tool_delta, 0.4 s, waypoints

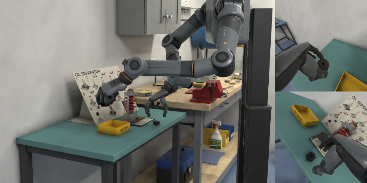R 100 448 1864, 0 100 -1, -99 0 12, 64, tips 17 7 124, 27 87 125, 6 87 125, -13 40 66. L -139 328 1580, -20 86 46, 86 -6 50, 21, tips 17 -21 123, 26 -72 125, 6 -45 63, -14 -43 56. Base. Camera 502, 0 17 98, 100 0 0

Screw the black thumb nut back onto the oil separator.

R510499507500500499491t500505500i499493500m500495500r500500500 L500500500500500500485t502487497i499513497m500500500r500500500 B500500500
